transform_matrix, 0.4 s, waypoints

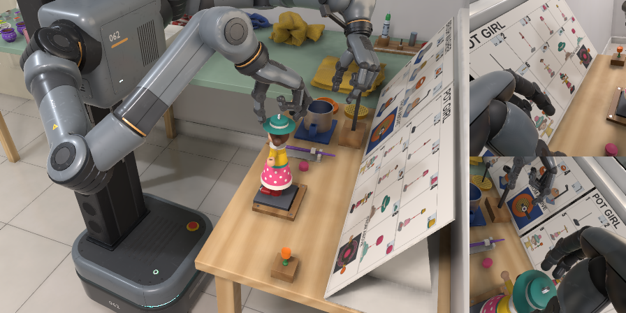R 563 -93 233, 0 0 -100, 75 66 0, 52, tips 16 12 124, 27 81 125, 6 81 125, -13 40 66. L 641 132 190, -23 -31 -92, -81 59 0, 30, tips 17 -14 124, 26 -78 125, 6 -44 75, -13 -41 66. Base. Camera 836 -779 680, -39 70 -60, 88 47 -3
right matrix: -0.661 0.750 0.004 0.563 0.750 0.661 0.003 -0.093 0.000 0.005 -1.000 0.233; gripper: 0.052; thumb: 0.016 0.012 0.124; index: 0.027 0.081 0.125; middle: 0.006 0.081 0.125; ring: -0.013 0.040 0.066
left matrix: -0.541 -0.809 -0.230 0.641 -0.747 0.588 -0.312 0.132 0.387 0.003 -0.922 0.190; gripper: 0.030; thumb: 0.017 -0.014 0.124; index: 0.026 -0.078 0.125; middle: 0.006 -0.044 0.075; ring: -0.013 -0.041 0.066
base: 0.000 0.000 0.000

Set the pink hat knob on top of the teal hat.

right matrix: -0.430 0.903 0.003 0.572 0.903 0.430 0.003 -0.088 0.001 0.004 -1.000 0.275; gripper: 0.043; thumb: 0.016 0.017 0.124; index: 0.027 0.076 0.125; middle: 0.006 0.076 0.125
left matrix: -0.541 -0.809 -0.229 0.640 -0.747 0.588 -0.312 0.132 0.387 0.002 -0.922 0.190; index: 0.027 -0.078 0.125
